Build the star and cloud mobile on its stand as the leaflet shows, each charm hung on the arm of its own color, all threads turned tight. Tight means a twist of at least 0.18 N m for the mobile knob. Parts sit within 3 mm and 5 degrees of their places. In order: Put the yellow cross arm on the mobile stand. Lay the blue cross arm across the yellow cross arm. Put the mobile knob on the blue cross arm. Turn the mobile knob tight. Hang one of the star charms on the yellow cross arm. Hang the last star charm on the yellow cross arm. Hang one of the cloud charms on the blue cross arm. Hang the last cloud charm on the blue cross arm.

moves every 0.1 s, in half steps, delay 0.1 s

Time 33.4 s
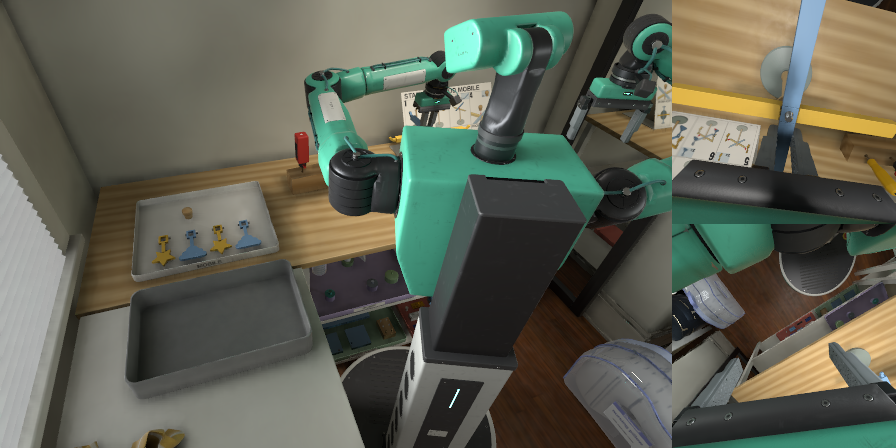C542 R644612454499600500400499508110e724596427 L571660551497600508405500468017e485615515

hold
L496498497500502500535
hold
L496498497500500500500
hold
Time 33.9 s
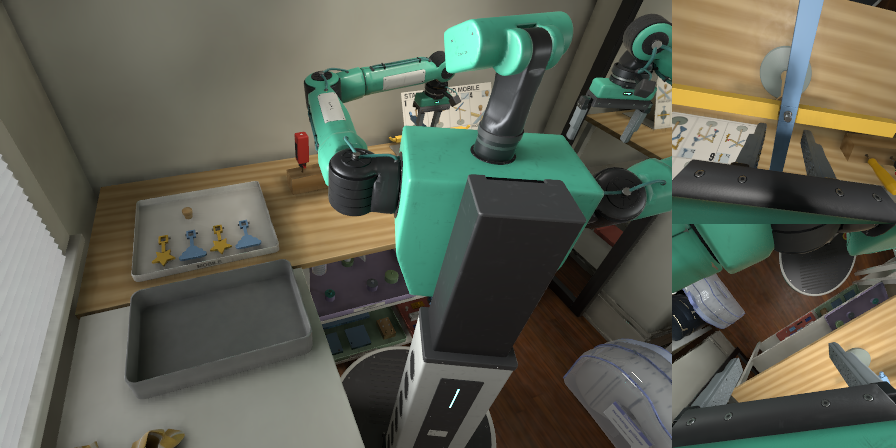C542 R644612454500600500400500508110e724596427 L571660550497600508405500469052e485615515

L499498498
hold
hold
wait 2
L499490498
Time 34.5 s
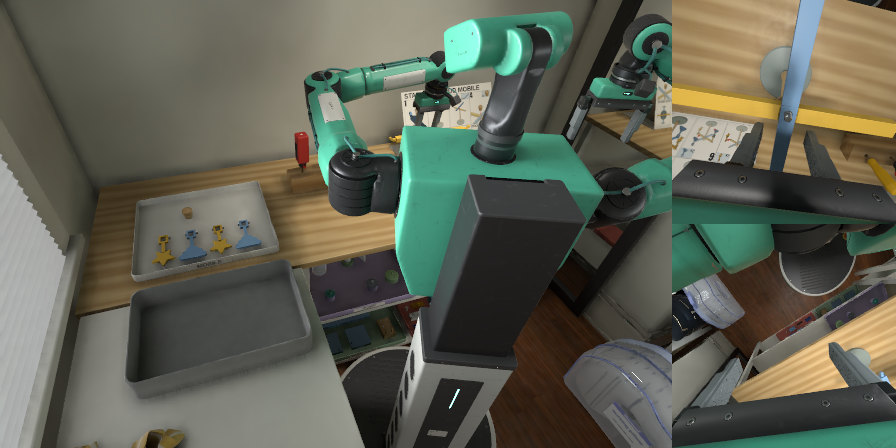C542 R644612454499600500400499508110e724596427 L571660551497600508405500468052e485615515

L498480496
L487470493500498500500
L473464492500496500500
L450462488500490500500e459476488
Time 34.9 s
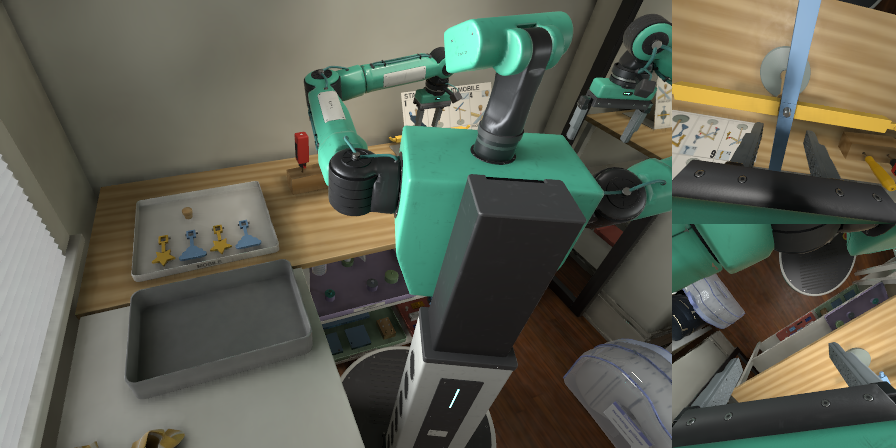C542 R645612454499600500400499508110e724596427 L570657550497600508405500468052e484613515

L427464483500486500500
L404474480499482498500
L385488478499478498500
L377500476497476499500
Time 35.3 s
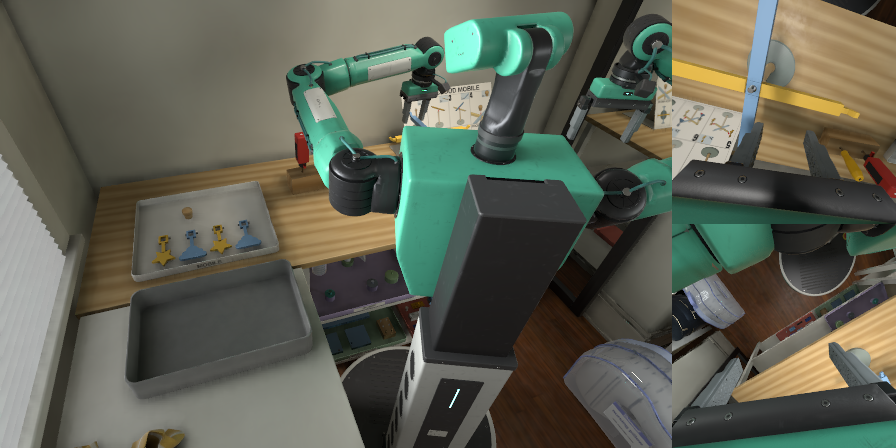C542 R644612454499600500400499508110e724596427 L556650547497600508409500459052e471610511

L374506474497476499500e396508448
L375514473498476501500
L378522473498476501500
L380530472497476499500
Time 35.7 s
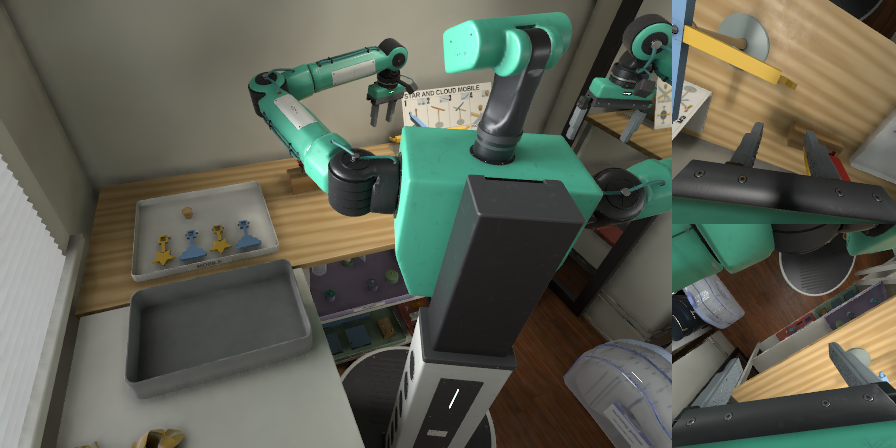C542 R644612454499600500400499508110e724597427 L529651542496600506418500443052e448612499

L378536473499476498500
L381538474500476500500e423516422
L383538473498476501500
L384538472499476498500
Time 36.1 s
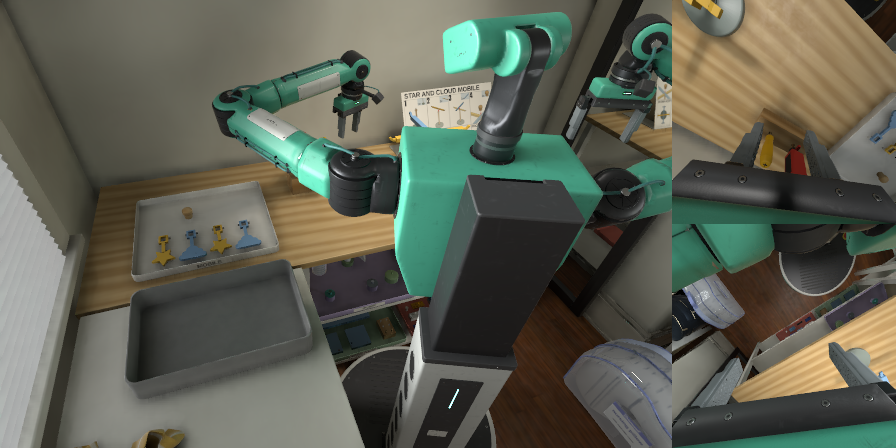C542 R644612454499600500400499508110e724597427 L502659537496600505430501429052e428617482

L383540473499476498500
L381538474499476498500
L383538473500476500500
L383538473500476500500
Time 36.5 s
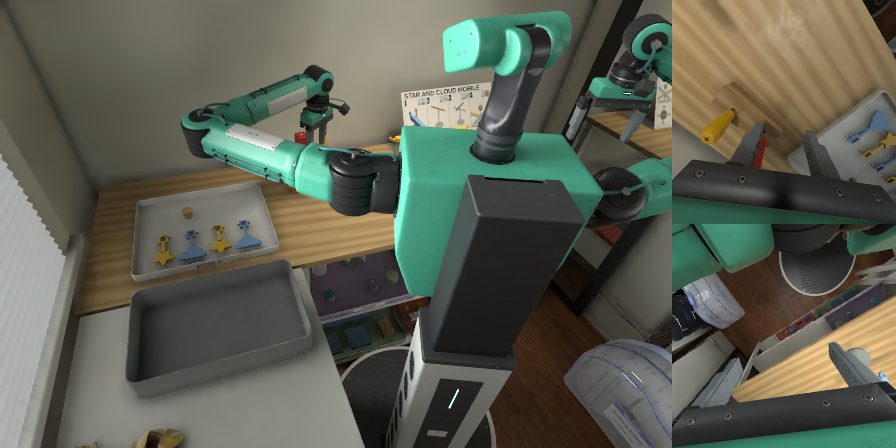C542 R644612454500600500400500508110e724596427 L477668531497600503444501417052e415621462

L384538472497476499500
L383538473499476498500
L384538475500476500500
L383538473500476500500
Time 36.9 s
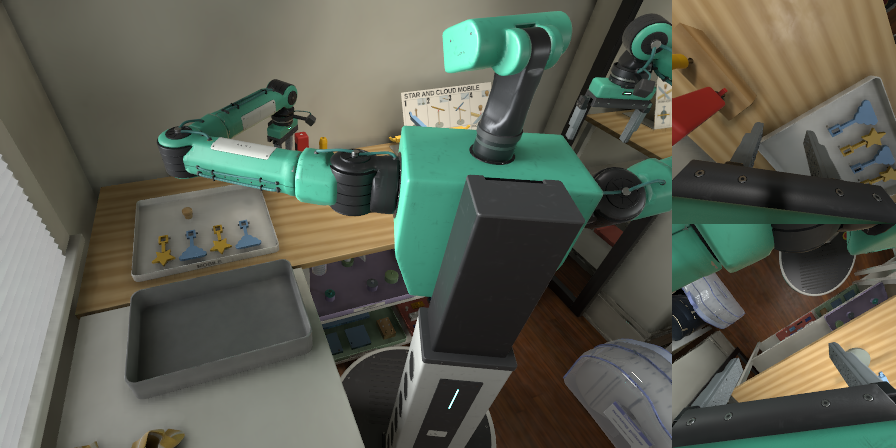C542 R644612454500600500400500508110e724596427 L451677526498600502460501408052e407623443

L384538472500476500500
L384538472500476500500
L383538473502476499500
L383538473502476499500
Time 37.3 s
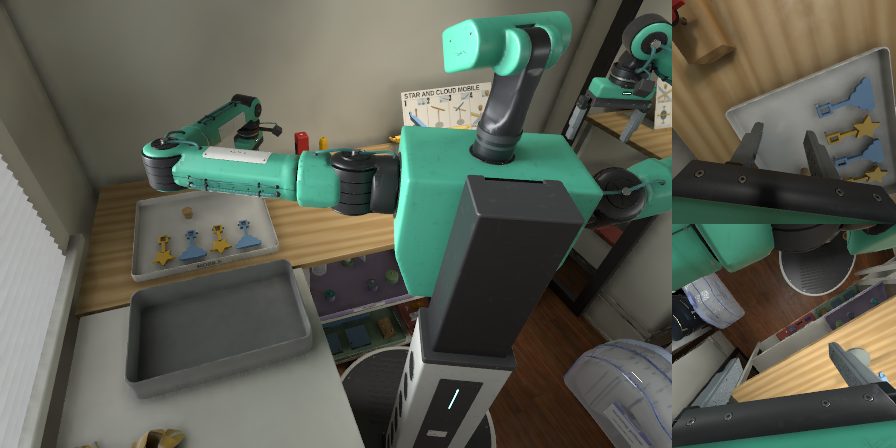C542 R644612454500600500400500508110e724596427 L425686521498600501478501403052e405622430

L385536474500476500500
L388536475500476500500
L387536473502476499500
L393540475502476499500
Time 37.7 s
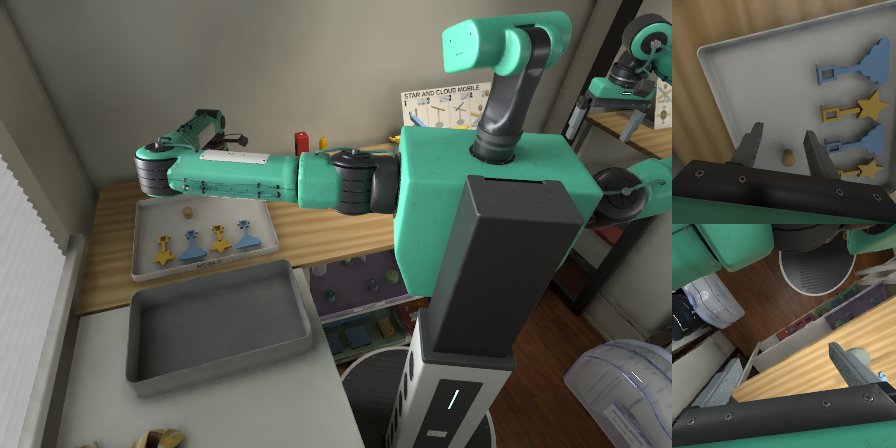C542 R644612454500600500400500508110e724596427 L399695516499600501496501400052e404620424

L398546476500478500500
L414544481500484500500
L432540485501488502500
L458530489501492502500
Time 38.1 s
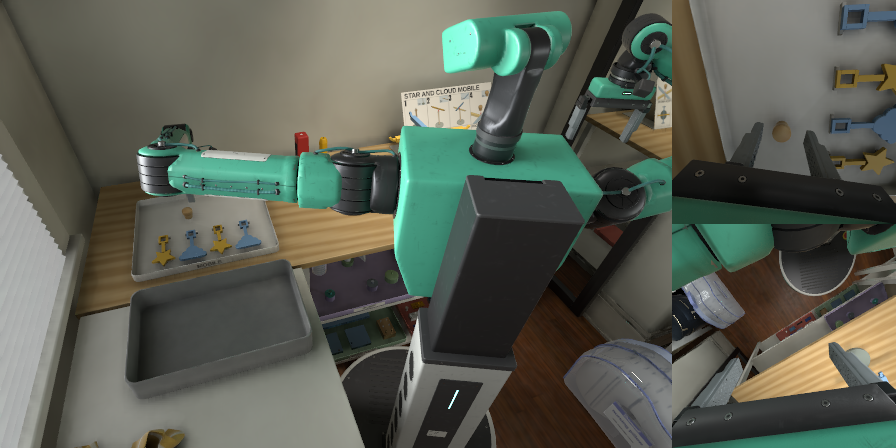C542 R644612454500600500400500508110e724596427 L377705511501600501512501401052e404621426

L478522494
L491510496501498502500
hold
L502498499
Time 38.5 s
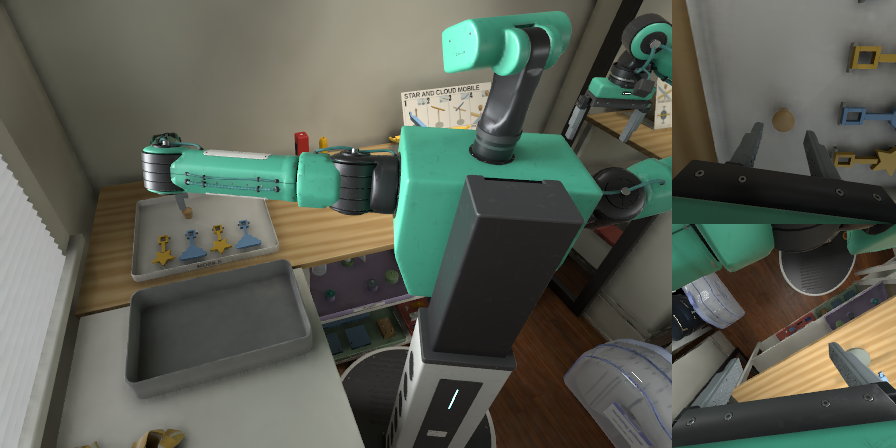C542 R644612454500600500400500508110e724596427 L370710510500600501516501401052e405623428

L502498499
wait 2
L504496498
L506496499
hold
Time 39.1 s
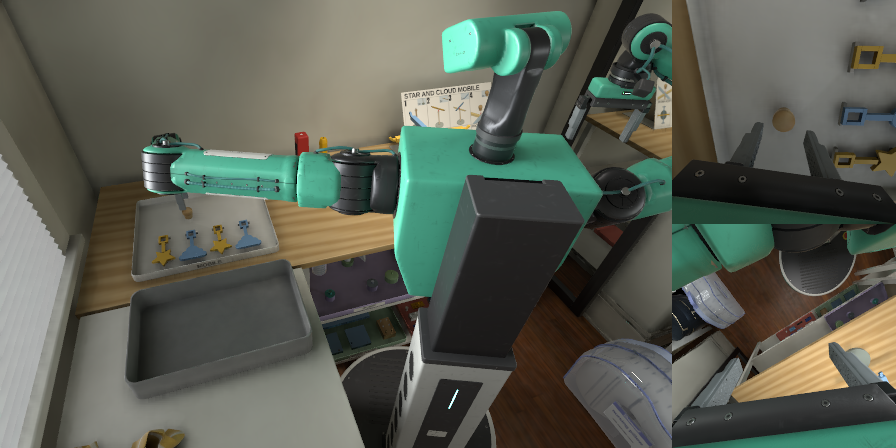C542 R644612454500600500400500508110e724596427 L370711510500600502517502401052e405623428

hold
L502496499
hold
L502498499
L502504499
L501510497
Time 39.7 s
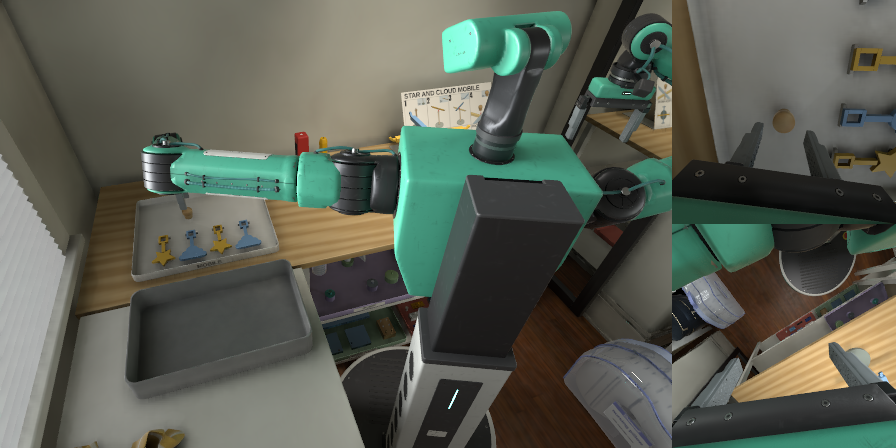C542 R644612454500600500400500508110e724596427 L370710510500600502516502401052e405623428

L501522497
L502532499
L502538499500500500500
L501536497
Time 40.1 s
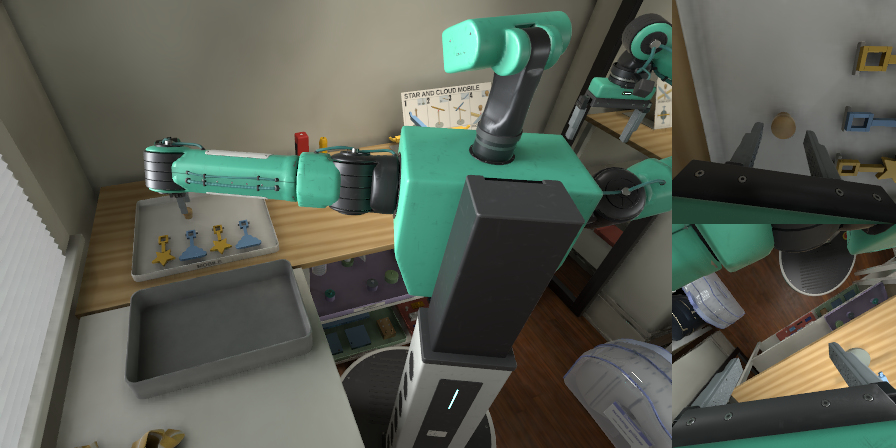C542 R644612454500600500400500508110e724596427 L370716510500600502516502401052e405624431

L501526497
L502514499500500500500
L502504499
hold
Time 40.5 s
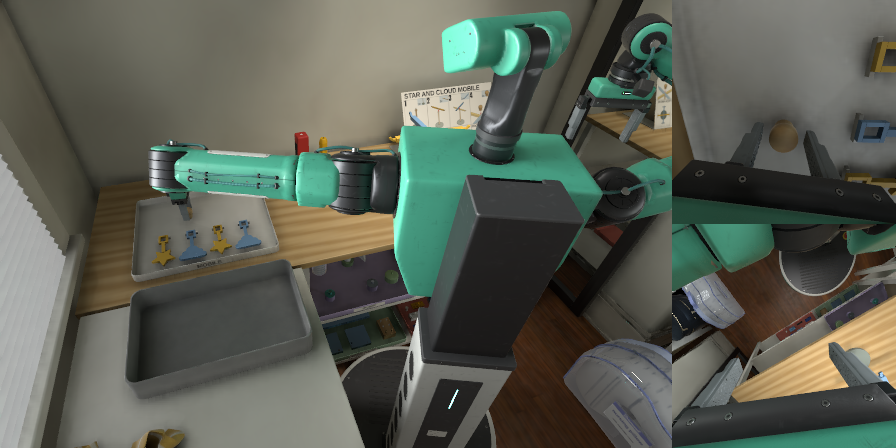C542 R644612454500600500400500508110e724596427 L370722510500600501517501401052e405626433

hold
L501496497500500500460
L501496497500500500460
L502496499500500500460
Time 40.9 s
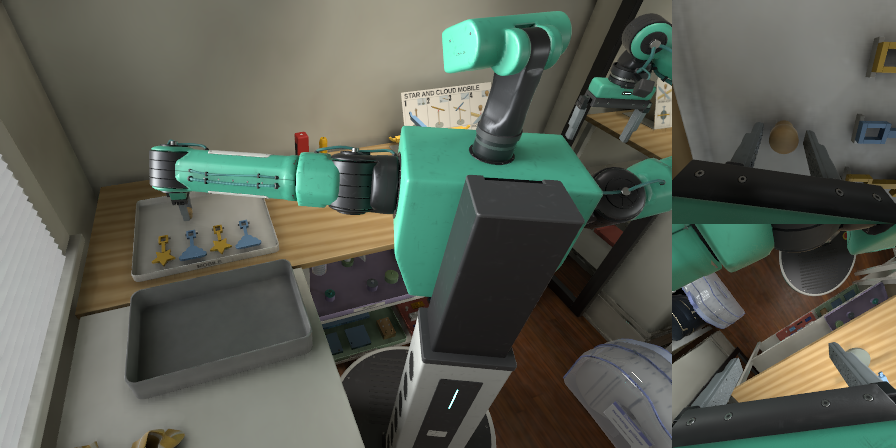C542 R644612454500600500400500508110e724596427 L370723510500600501517501401042e405626434

L502496499500500500490
L502492499500500500490
L502482499500500500490
L506466499
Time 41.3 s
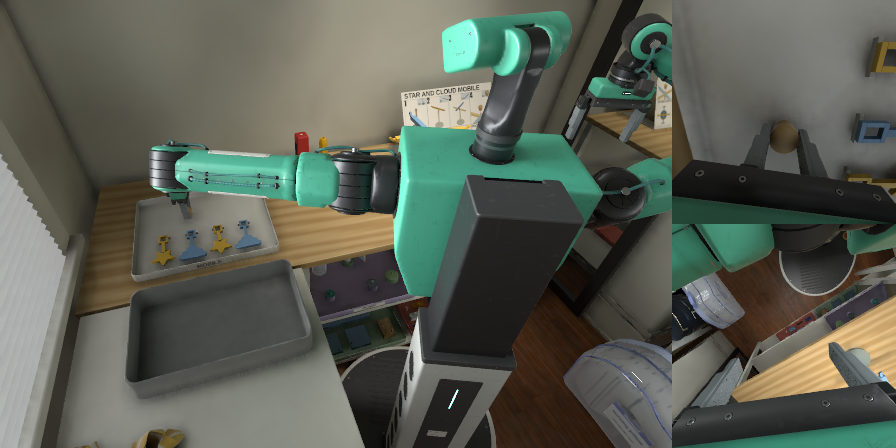C542 R644612454500600500400500508110e724596427 L370722510500600501517501401032e405626434

L512450498
L528438501500502500500
L547430506500504500500
L567432509500506500500
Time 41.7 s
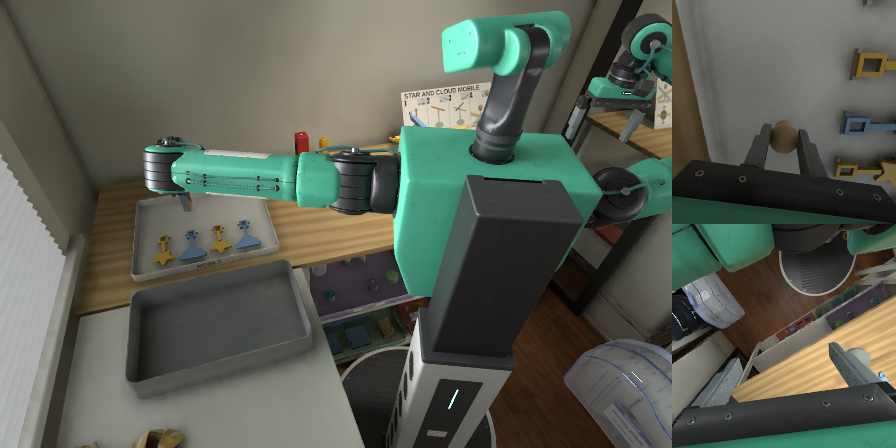C542 R644612454500600500400500508110e724596427 L373712510500600501516501401032e405623429

L589436513499508498500
L602446515499508498500
L607450516500508500500
L614452517500508500500
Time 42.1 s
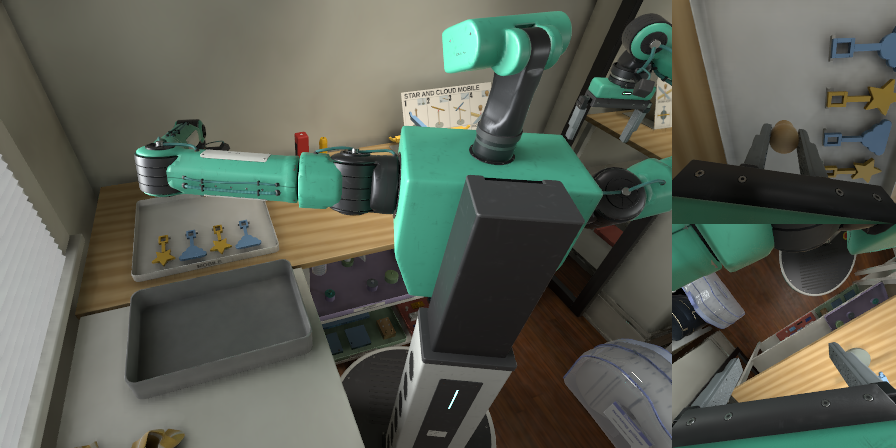C542 R644612454500600500400500509110e724596427 L391699513500600501511501401032e404620423

L615452519499508498500
L613452518499508498500
L614452517499508498500
L614452517500508500500
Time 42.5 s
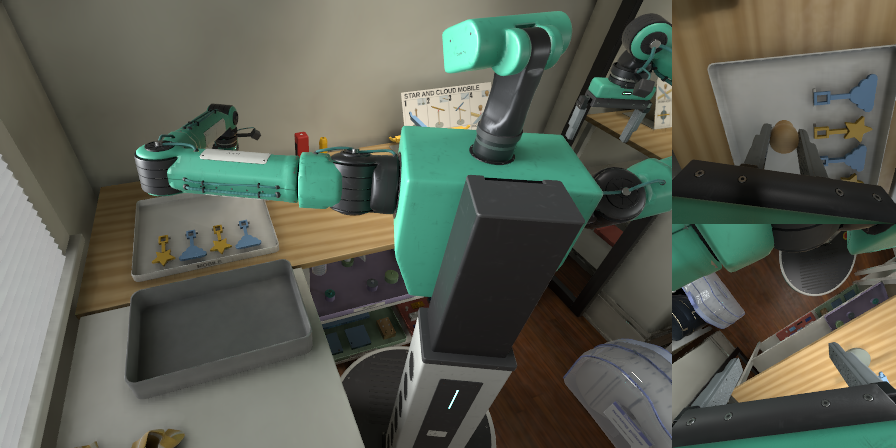C542 R644612454500600500400500508110e724596427 L416689517500600501504501400032e404620425

L613454518500510500500
L613454518499510498500
Re500500500 L613452518499508498500e511508562
L615450519500508500500
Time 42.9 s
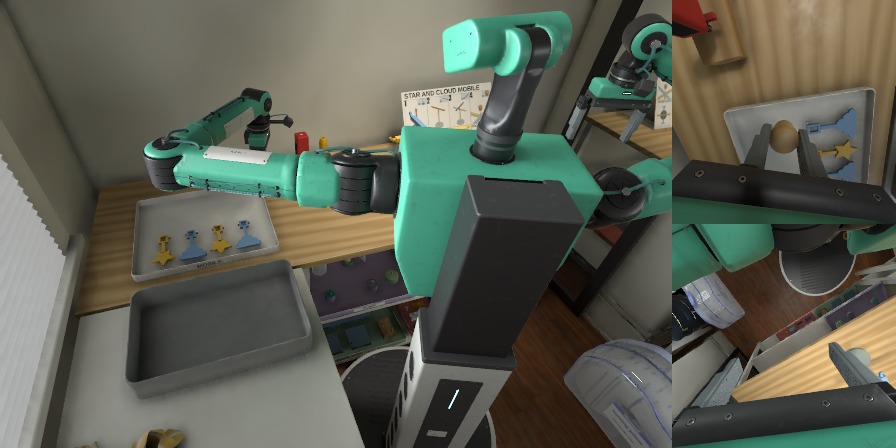C542 R644612454500600500400500508110e724596427 L440679521500600501497501400032e405623434

L614450520500508500500
L612454516499508498500
L614452517501508497500
L612452516502508499500
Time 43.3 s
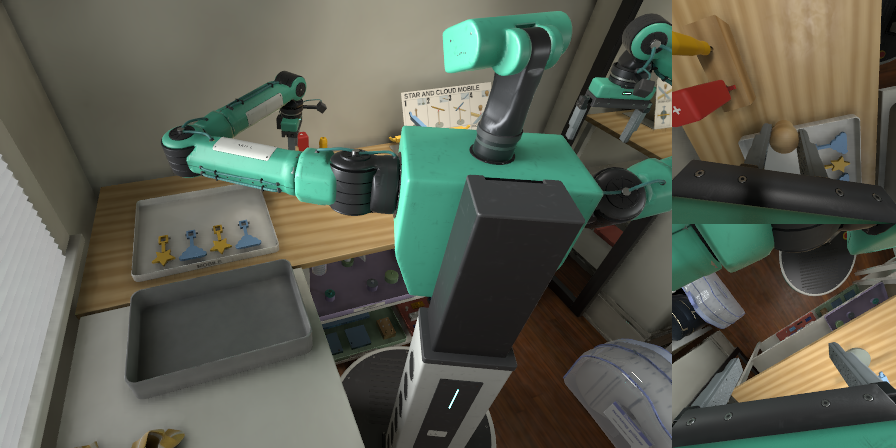C542 R644612454500600500400500508110e724596427 L465668526500600500491500400032e410624451

L612454516500508500500e548494595
L613452518500510500500e556484597
L613452518500510500500
L612452516500508500500
